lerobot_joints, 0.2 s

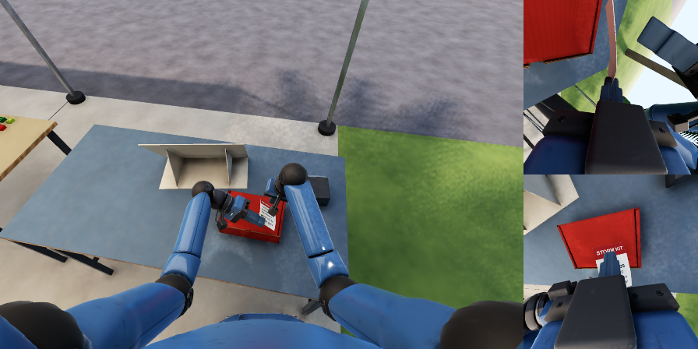R joints -17 12 95 8 -92 31, 535 -41 980, 21 22 -95, -19 -95 -26, 0. L joints -3 12 74 59 -99 0, 454 3 965, -24 -84 -49, 2 -51 86, 0. Torso joints 814. Base. Head 0 54. Camera 104 0 1731, 59 0 -81, 0 -100 0
{"right_j1.pos": -17.2, "right_j2.pos": 12.3, "right_j3.pos": 95.5, "right_j4.pos": 8.3, "right_j5.pos": -92.3, "right_j6.pos": 31.0, "right_grip.pos": 0, "left_j1.pos": -3.5, "left_j2.pos": 12.2, "left_j3.pos": 74.4, "left_j4.pos": 59.3, "left_j5.pos": -99.2, "left_j6.pos": 0.1, "left_grip.pos": 0, "t1.pos": 814.3, "forward.pos": 0.0, "left.pos": 0.0, "turn_left.pos": 0.0, "pan.pos": -0.1, "tilt.pos": 54.1}

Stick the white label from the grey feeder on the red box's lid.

{"right_j1.pos": -17.2, "right_j2.pos": 12.1, "right_j3.pos": 95.8, "right_j4.pos": 8.3, "right_j5.pos": -92.4, "right_j6.pos": 31.0, "right_grip.pos": 0, "left_j1.pos": -3.6, "left_j2.pos": 12.1, "left_j3.pos": 74.7, "left_j4.pos": 59.3, "left_j5.pos": -99.2, "left_j6.pos": 0.3, "left_grip.pos": 0, "t1.pos": 814.3, "forward.pos": 23.2, "left.pos": 26.5, "turn_left.pos": 0.0, "pan.pos": 0.0, "tilt.pos": 54.0}
